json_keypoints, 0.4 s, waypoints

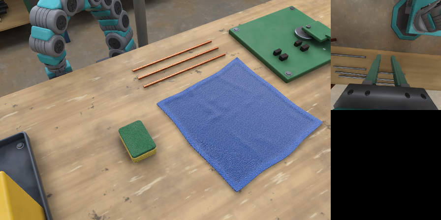R 226 -283 740, 0 0 -100, 0 100 0, 29. Camera 1016 -288 1514, -55 29 -78, 48 88 -2
{"arm": {"points": [225.4, -283.0, 859.7, 225.8, -307.8, 739.7, 225.8, -258.3, 739.7]}}

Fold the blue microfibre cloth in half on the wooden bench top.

{"arm": {"points": [218.5, -276.3, 986.3, 230.3, -319.9, 872.4, 230.8, -271.1, 864.5]}}
